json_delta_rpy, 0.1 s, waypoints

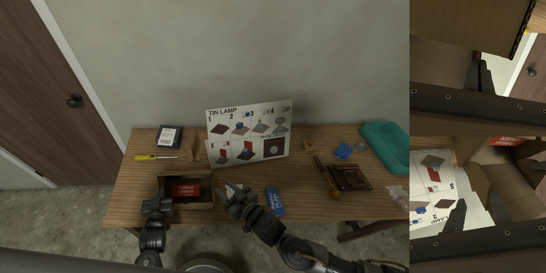R 422 -32 166, 70 62 -35, -67 74 -1, 42. L 427 220 112, 97 17 -17, -18 98 -3, 2. Base. Head 6 50. Camera 126 8 810, 64 7 -77, 10 -99 0

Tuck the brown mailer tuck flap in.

{"right": {"position": {"x": 11.0, "y": -8.9, "z": 15.0}, "rotation": {"roll": -2.0, "pitch": 2.5, "yaw": 10.0}, "grip": 0.41}, "left": {"position": {"x": 2.1, "y": -1.0, "z": -0.7}, "rotation": {"roll": -0.1, "pitch": 0.3, "yaw": -0.2}, "grip": 0.03}, "base": {"forward": 0.3, "left": 0.0, "turn_left": 0.0}, "head": {"pan": -0.1, "tilt": 0.0}}
